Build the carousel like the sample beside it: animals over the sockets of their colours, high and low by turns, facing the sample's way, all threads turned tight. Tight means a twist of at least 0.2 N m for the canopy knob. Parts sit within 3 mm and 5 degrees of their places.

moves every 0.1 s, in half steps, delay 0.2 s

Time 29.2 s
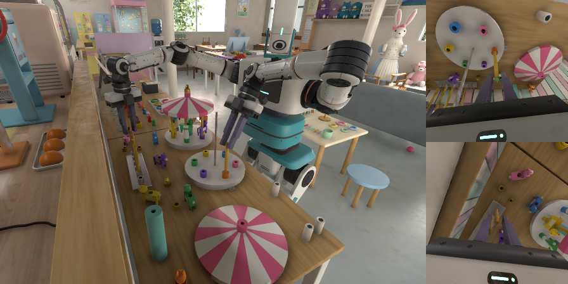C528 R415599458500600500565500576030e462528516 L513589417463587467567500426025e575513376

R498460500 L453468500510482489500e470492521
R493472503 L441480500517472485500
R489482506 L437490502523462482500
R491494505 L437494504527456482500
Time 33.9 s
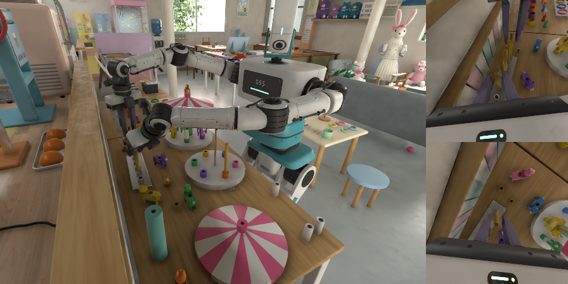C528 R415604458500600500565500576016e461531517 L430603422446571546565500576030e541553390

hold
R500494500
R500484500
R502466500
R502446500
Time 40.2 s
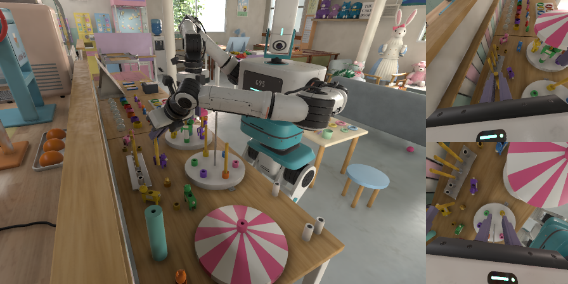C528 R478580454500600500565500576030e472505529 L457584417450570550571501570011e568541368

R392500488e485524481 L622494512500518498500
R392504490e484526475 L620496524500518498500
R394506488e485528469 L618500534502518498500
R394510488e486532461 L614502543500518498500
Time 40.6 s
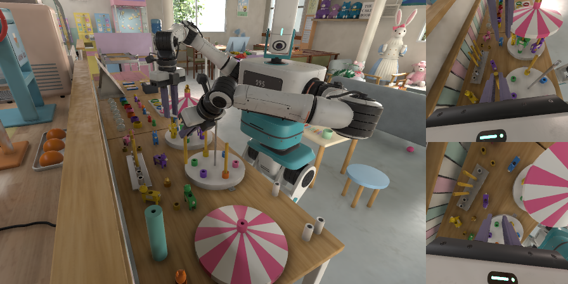C528 R455580452501600500565499576030e469511525 L484582419457571556579501561011e587542361

R394514488e489536454 L613506549500518498500
R402520490e490540450 L607510552500518498500
R413526489e493542446 L601516553502514498500
R433532491e496538453 L583524548502510498500
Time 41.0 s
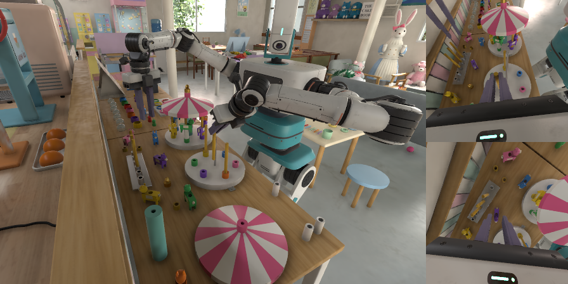C528 R432582450501600500565499576030e466519515 L508583428464571560586501551011e603543359

R457534493 L559530536
R475528494 L535528522
R488520496 L516520511
R496512499 L506514503
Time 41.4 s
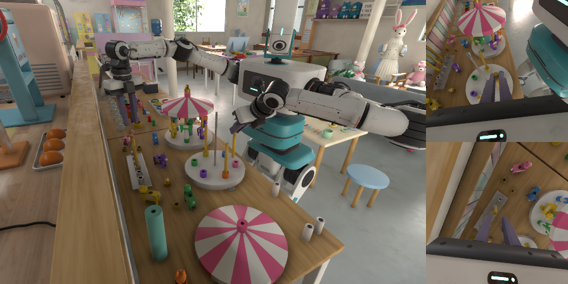C528 R420589448501600500565499576030e465526507 L524588437468571563589500546011e612546359

R498504500
hold
hold
hold
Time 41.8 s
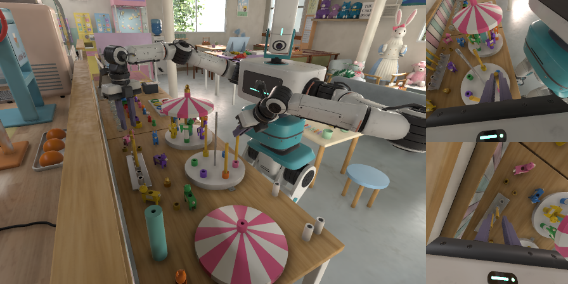C528 R419591448500600500565500576030e465527507 L525591438468571563589500546011e612547359

hold
R502508500 L500506500500500502500
R504518501 L500514500502500502500
R504534501 L502518500
R504544501 L500518500
R502546500 L500520500
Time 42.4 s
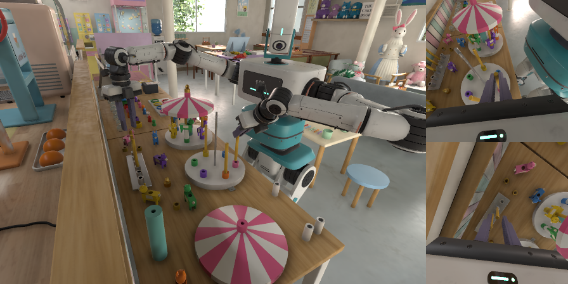C528 R419594448500600500565500576030e464528508 L525592438467570564589500546011e613548359

R500538500 L500524500
R500526500 L500524500
R500516500 L500518498
L500508500
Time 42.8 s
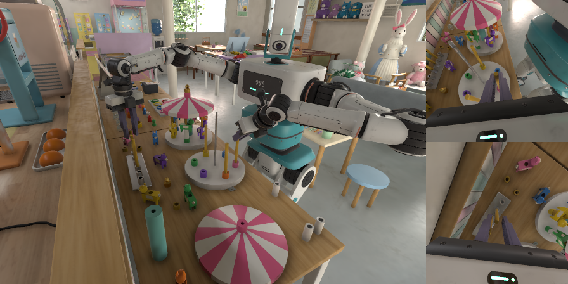C528 R419602448500600500565500576030e463531510 L525597438467570564589500545011e613550359

R500502500
hold
hold
R500500500500500500470 L500500500500500500514
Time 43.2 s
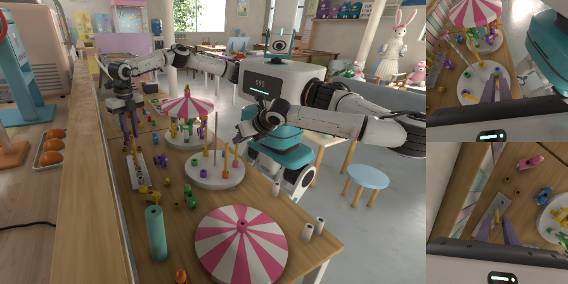C528 R419604448500600500565500576030e463531510 L525599438467570564589500546011e613550359

hold
hold
hold
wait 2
R500492500 L500496500
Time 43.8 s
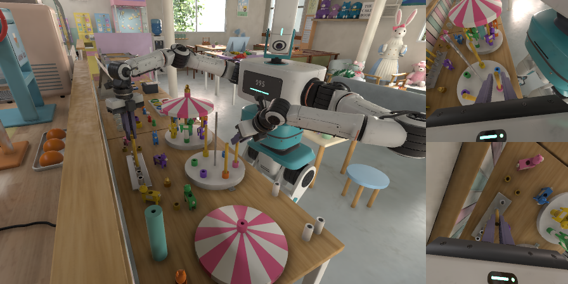C528 R419604448500600500565500576011e463531510 L525599438467570564589500546025e613550359

R500480500 L500488500
R502458498 L500472500
R504436499 L500452500
R513424496 L500444498
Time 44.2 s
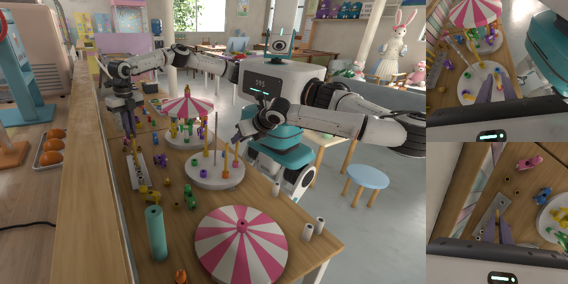C528 R419601448500600500565500576011e463530509 L525597438467570564589500546025e613549359

R528430490 L502446498
R549440484 L507456495498502500500
R573450478e519454509 L514470486
R594462473e520452512 L524488476496504497522
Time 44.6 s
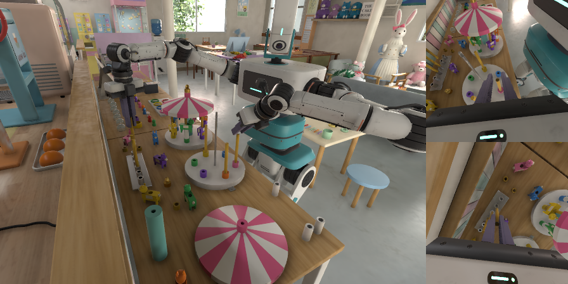C528 R424586447500600500565500576011e466522509 L526585438467570563589500546025e613546359

R610474472e520458513 L534504465493508495500
R620484475e518462513 L542518456485512493500e528496505
R623492480e518466511 L551532450479516492500
R623500490e518468511 L556540446475518490500
